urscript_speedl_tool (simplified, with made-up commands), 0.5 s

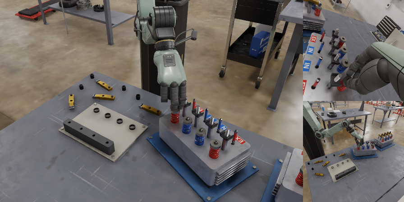R 73 524 673, 4 100 -5, 9 -6 -99, 4, tips 19 44 149, 31 68 150, 8 68 150, -13 49 80. Base. Camera 703, 0 61 79, 100 1 0

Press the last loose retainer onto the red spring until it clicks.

speedl(in_tool([-0.001, -0.003, 0.050, 0.00, 0.00, 0.00]), a=5)
rq_move(246)
set_thumb([0.000, 0.000, 0.000])
set_index([0.000, 0.000, 0.000])
set_middle([0.000, 0.000, 0.000])
set_ring([0.000, 0.000, 0.000])
set_base([0.000, 0.000, 0.000])
